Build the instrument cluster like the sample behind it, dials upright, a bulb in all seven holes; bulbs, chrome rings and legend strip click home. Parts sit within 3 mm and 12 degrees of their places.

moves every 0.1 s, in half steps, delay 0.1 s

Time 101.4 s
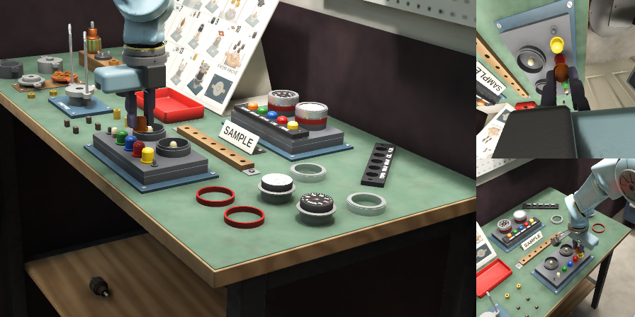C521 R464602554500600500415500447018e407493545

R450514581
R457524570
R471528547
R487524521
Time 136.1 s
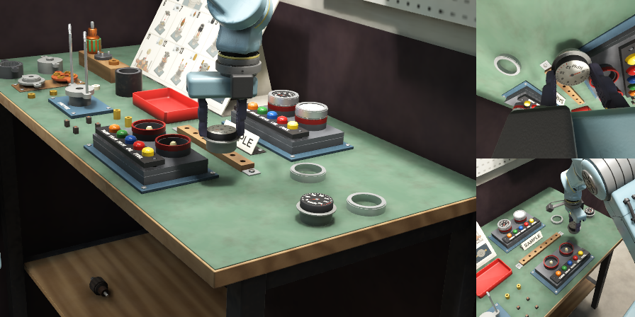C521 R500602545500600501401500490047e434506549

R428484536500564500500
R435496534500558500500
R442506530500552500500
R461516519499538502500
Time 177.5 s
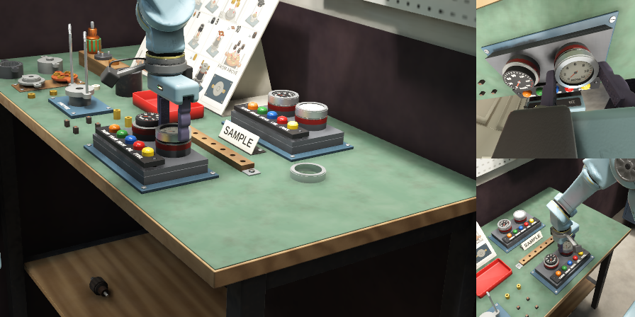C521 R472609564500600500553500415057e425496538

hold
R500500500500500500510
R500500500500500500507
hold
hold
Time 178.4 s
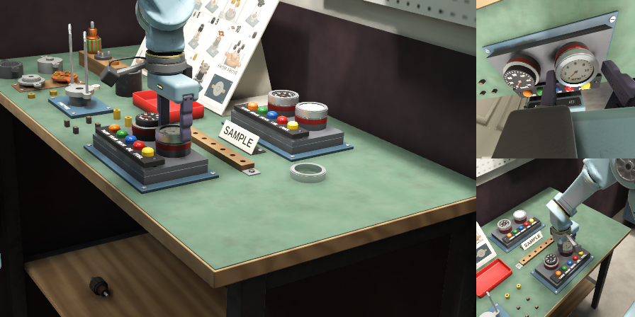C521 R472608564500600500553500415064e425496538

R501484496
R507492492
R507498490
R504498493
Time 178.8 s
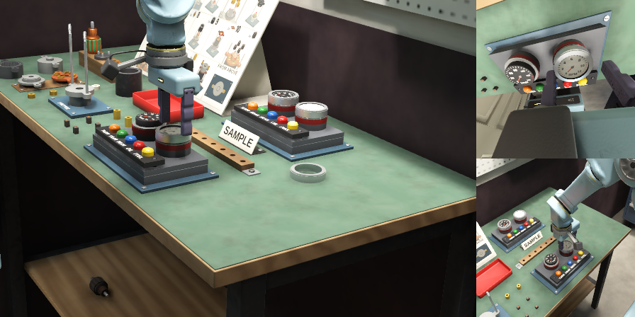C521 R472605563500600500553500415064e423495537

hold
R500500500
R500502500500500500480
hold
R500500500
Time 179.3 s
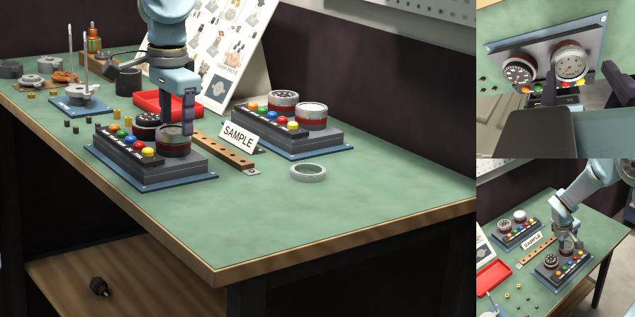C521 R473605562500600500553500415064e423495536

hold
hold
hold
hold
hold
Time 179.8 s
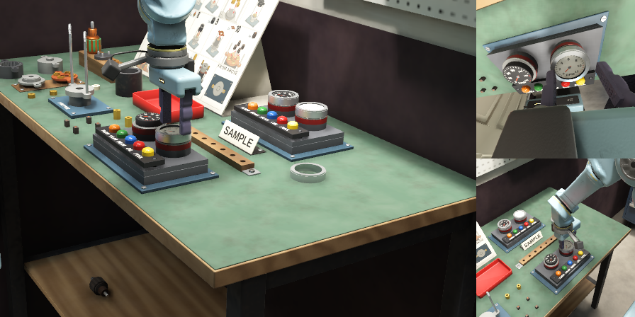C521 R473605562500600500553500415051e423495536

hold
hold
R500508500
R498522499
R498530499
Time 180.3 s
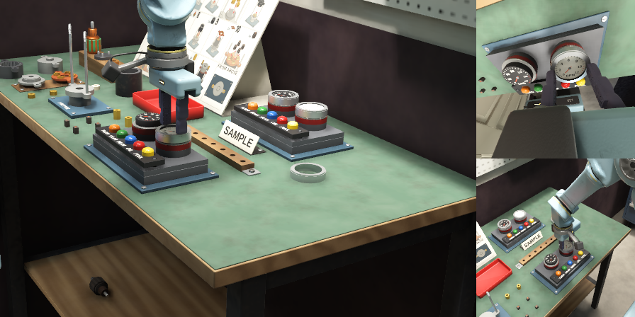C521 R473606562500600500553500415044e424495537

R498534499
R498538499
hold
R498532499
R500522500
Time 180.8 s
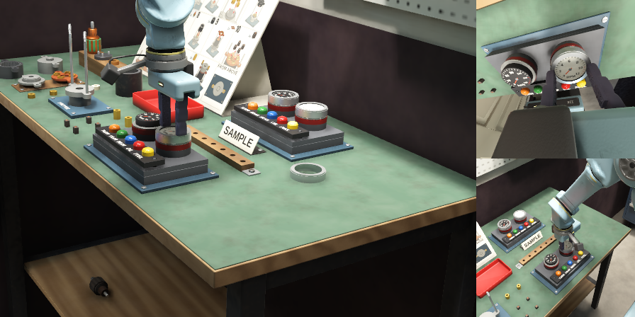C521 R473607562501600500553500415044e424495537

R500510500
R500498500
R500492500
hold
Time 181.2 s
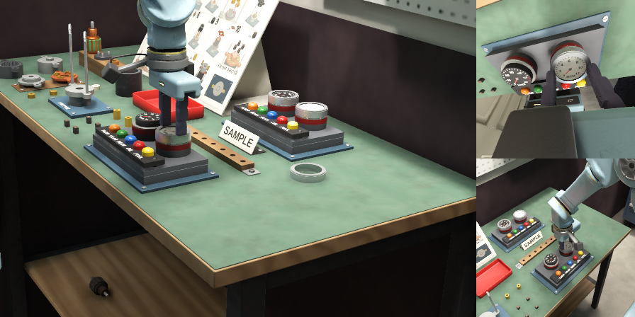C521 R473606562500600500553500415044e424496537

hold
hold
R500492500
R506482500500500500524
R530480499
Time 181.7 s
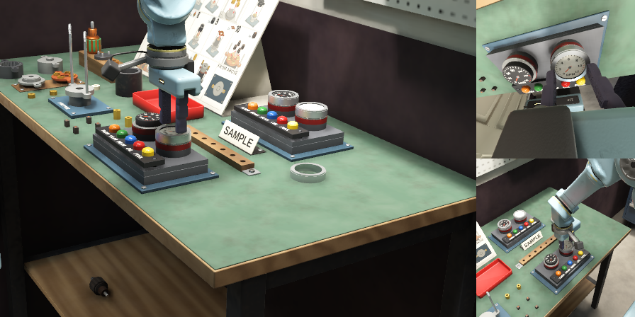C521 R473605562500600500553500415044e423495536

R558486497
R585498495
R600508494
R611518495
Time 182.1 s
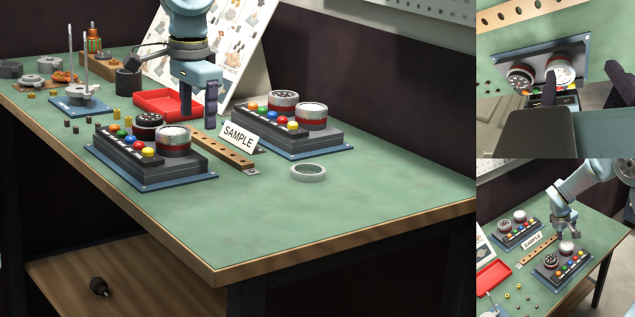C521 R484602562500600500553500415068e428498536

R611524495
R606528495
R604532495
R598538495
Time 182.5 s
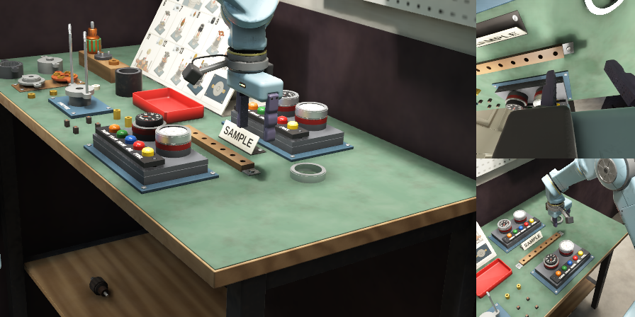C521 R507606560499600500553501415068e444510537

R587542496
R561540498
R532532499
R510516501
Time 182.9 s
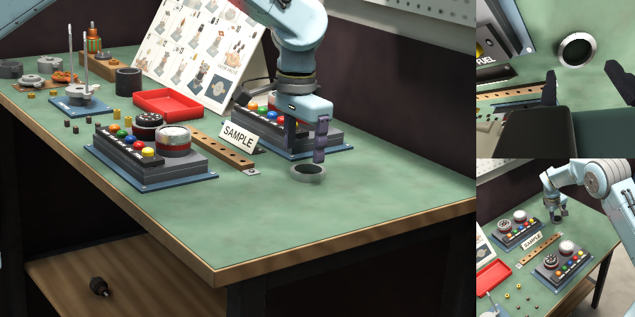C521 R525614559499600500553501415068e457525538

hold
R500500500
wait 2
R502508501
R503514503
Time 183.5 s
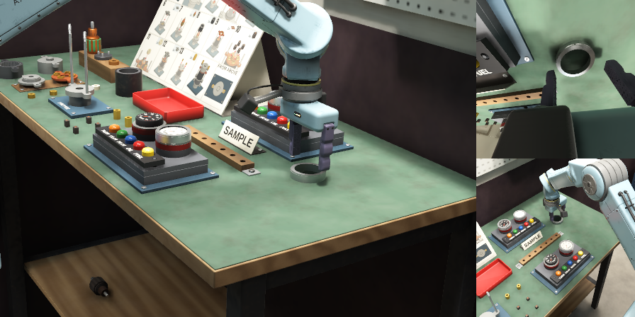C521 R527617559500600500553501415068e459527538

R501524503
R499528502
R500522500
R501512498500500500460
